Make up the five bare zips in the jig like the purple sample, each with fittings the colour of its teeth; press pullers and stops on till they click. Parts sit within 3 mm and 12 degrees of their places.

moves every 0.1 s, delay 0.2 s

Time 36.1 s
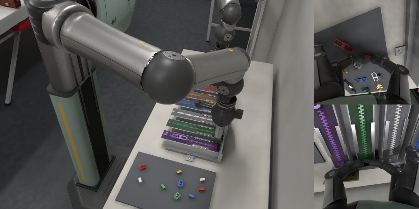C542 R554676408503600508531492595010t500484629i523590638m500512631r477591637e505575353 L568685497502600503434504425011t500517629i523400631m500489631r477401633e555570555

Li500502502
R499503500 L499498499i500502502m500503499r500500499
hold
Lr500501500
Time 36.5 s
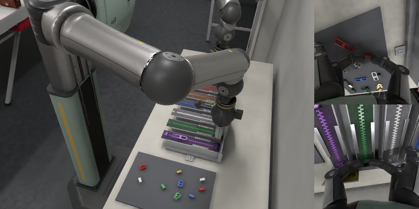C542 R554676408503600508531491595010t500485629i523590638m500512631r477592637e505575353 L568684497502600503434503425010t500517629i523402634m500489630r477403634e555571555

Lt500497499r500504503
hold
hold
hold
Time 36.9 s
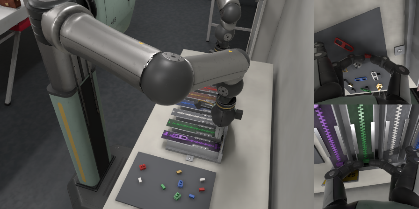C542 R554677408503600509531491595010t500485628i523590638m500512631r477592637e505575353 L568684497502600503434503425010t500517629i523404635m500489631r477406636e555571555

hold
L500499501
hold
L499499500
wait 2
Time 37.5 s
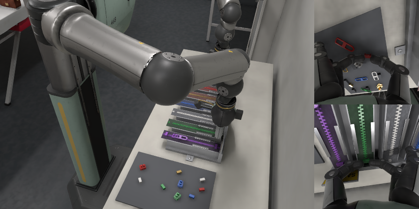C542 R554677408503600509531491595010t500485628i523590638m500512631r477592637e505575353 L568684497502600503434503425010t500517629i523404635m500489631r477409638e555571555

R499501500t500501500m500496498 L499495500
R499500500m500499499r500500501 L499490500
Rt500499500m500501500r500500501 L500485499
R499498500r500499500 L500482496500498500500
R498494500t500498500m500501500r500497501 L500476489501496500500
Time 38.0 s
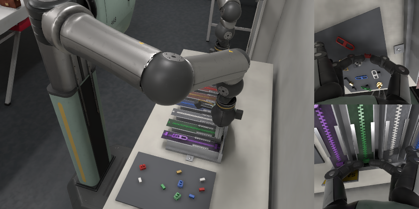C542 R554676408503600509531491595010t500485629i523590638m500512631r477592637e505575353 L568682497502600503434503425010t500517629i523404635m500489631r477409638e554570556

R498489500t500498500m500502500 L502472479501493499500
R499483499t500496500i500503498m500505500r500504498 L504477467501489499500
R498477497500502500500t500493500i500508495m500508500r500507495 L505485457502485499500
R494468491500507500500t500495500i500508494r500508494e492479491 L506494452502484499500
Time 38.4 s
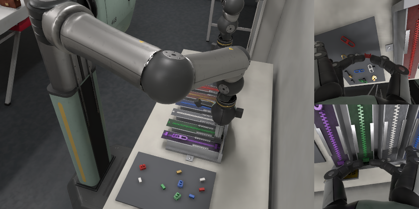C542 R554673408503600508531492595014t500483629i523590638m500514631r477591638e505573352 L570671490503600503441504419010t500517629i523404635m500489631r477409638e556564550

R490461482499512500500i500508494m500504500r500507495e487468487 L506500454502485499500
R485464469499521500500r500506496e477469479 L504503462502487499500
R480475459499529501500i500504497e471475476 L502506472501490499500e504501465
R476488453499534502500r500501499e467486474 L501508483500494499500e501500476
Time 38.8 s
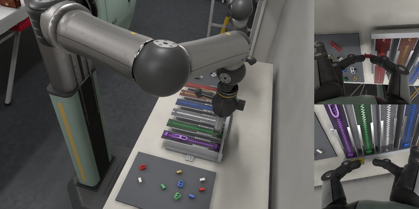C542 R552661404504600507541492591025t500478628i523599632m500521631r477599632e501564348 L572669473502600506459507409010t500517629i523404635m500489631r477409638e561565533

R477497452499535502500e466498475 L501506492e501498486
R478509453499534502500r500502498e468508477
R479520457499531502500
R484535466499524501500
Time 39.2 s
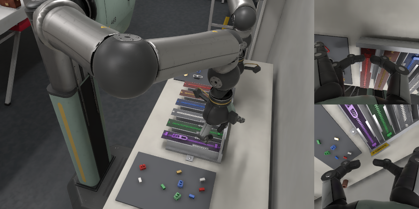C542 R543655384505600503579494561026t500477628i523603629m500521631r477601631e486558337 L573673464503600508468508406010t500517629i523404635m500489631r477409638e562565522

R490546477500516500500 L499500501500499500500
R495544490500508500500 L500500501
R498535497499503500500
R499523501
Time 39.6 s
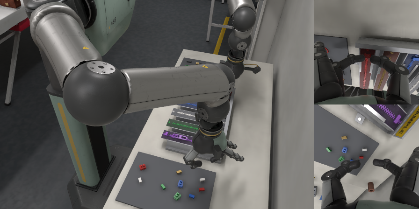C542 R536669368504600501596496528026t500477629i523603629m500521631r477601631e477567330 L573673464503600508469508405010t500517629i523404635m500489631r477409638e562565522

R499514502
R499506502
R499501501500500500500
hold
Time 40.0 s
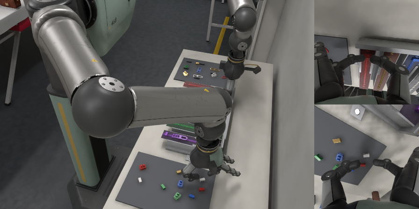C542 R536681367504600501597496525026t500477629i523603629m500521631r477601631e479573331 L574673464503600508469508405010t500517629i523404635m500489631r477409638e562565522

hold
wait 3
R500498502 L498499502
hold
hold
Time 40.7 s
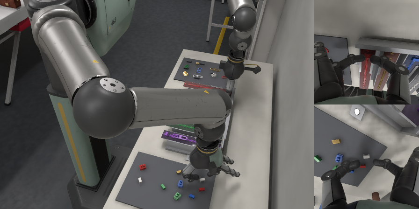C542 R536681367504600501597496525026t500477629i523603629m500521631r477601631e479573331 L574673464503600508469508405010t500517629i523404635m500489631r477409638e562565522

hold
R500503502 L501502501
R500507503t500502501m500498500r500502498 L501505502
R500508502t500505501m500495500 L500505502
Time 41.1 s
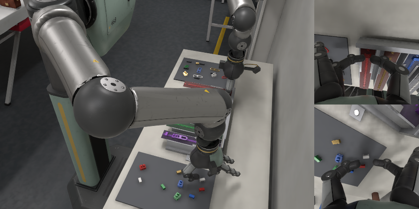C542 R536681368504600501597496525026t500477629i523603629m500521631r477601631e479573331 L573673464503600508469508405010t500517629i523404635m500489631r477409638e562565522

R500507501t500505500m500495500 L500504501
R499505501t500504500m500495500 L499502500
R499503501t500503500m500495500
Rt500503500m500495500 L499501500
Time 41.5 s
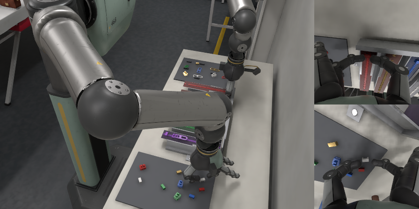C542 R537685368504600501597496525020t500481629i523603629m500518631r477600631e480575332 L574675464503600508469508405010t500516629i523404635m500489631r477409638e562566522

Rt500503500m500495500 L499501499
Rt500504500m500495500 L499502500
R499498500t500500499m500499499 L499502502i500501500m500505497r500501500
R499498500t500501498i500498502m500497498r500500499 L499502502
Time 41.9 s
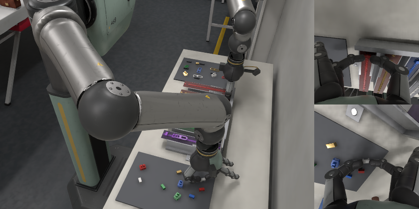C542 R537686368504600501597496525012t500483630i523603629m500512631r477600631e481576332 L574675464503600508469508405010t500516629i523404635m500489631r477409638e562566521

R499498501i500496503r500499501 L500503502i500502501m500504498
Rt500502498i500495504m500496498r500498502 Li500504503
R500498501t500503499i500496503r500499501 L500502501
R500498501i500494504
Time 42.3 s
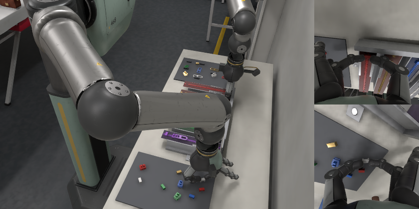C542 R536685368504600501597496525010t500484629i523601631m500511631r477598633e480576332 L574676464503600508469508405010t500516629i523405635m500488631r477410638e562567522

R500498501i500494504r500499501
Rt500502499i500495504
hold
hold
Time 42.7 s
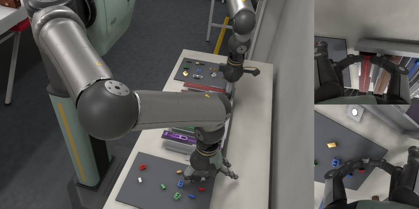C542 R537685368504600501597496525010t500484629i523594636m500511631r477597634e480575332 L574676464503600508469508405010t500516628i523409638m500488631r477410638e562567521

R499494501 L500501502t500499500m500503499
R499489501 L500500502t500501500m500501500
R500484501 L500499501m500499500
R500478501 L500498501t500501500
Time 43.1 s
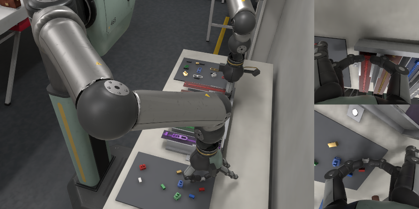C542 R536684368504600501597496525010t500484629i523592638m500511631r477597634e480575332 L574676464503600508469508405010t500516628i523409638m500488631r477410638e562567522

R499466501 L499494501t500501500m500498500
R498455502e495478498 L498489502t500504500i500495497m500494500r500495497
R500447505500499500500e497468500 L497485507499502499500t500507500i500492494m500491500r500492495
R502445511e504462506 L496484515499505500500t500506500i500492493r500491493
